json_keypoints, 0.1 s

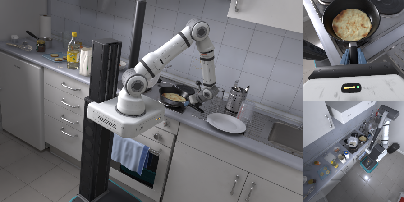R 187 421 56, -65 28 -71, 38 93 2, 24. Base. Camera 824 -1053 771, -47 77 -42, 80 58 16
{"arm": {"points": [264.5, 387.3, 141.4, 178.6, 400.8, 55.8, 195.1, 441.2, 56.8]}, "base": [0.0, 0.0, 0.000]}

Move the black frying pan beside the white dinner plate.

{"arm": {"points": [259.6, 389.5, 154.7, 179.0, 412.3, 68.2, 186.7, 430.8, 68.2]}, "base": [-0.1, 0.0, 0.000]}
